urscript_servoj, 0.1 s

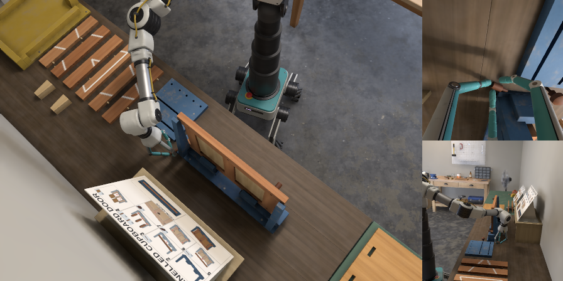R joints 64 32 -78 62 87 -72 -115, 667 -207 814, -4 28 -96, -77 60 21, 22, tips 0 -10 200, 20 12 199, -17 9 200. Torso joints 458. Base. Camera 1041 252 2255, -31 -20 -93, -37 93 -8
servoj([1.1161, 0.5502, -1.3668, 1.0857, 1.5186, -1.2491, -2.0010])
rq_move(223)
set_thumb([0.000, -0.010, 0.200])
set_index([0.020, 0.012, 0.199])
set_middle([-0.017, 0.009, 0.200])
set_torso([0.458])
set_base([0.000, 0.000, 0.0000])

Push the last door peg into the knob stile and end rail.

servoj([1.1152, 0.5477, -1.3668, 1.0797, 1.5195, -1.2487, -2.0049])
rq_move(226)
set_thumb([0.000, -0.013, 0.201])
set_index([0.018, 0.010, 0.200])
set_middle([-0.014, 0.008, 0.201])
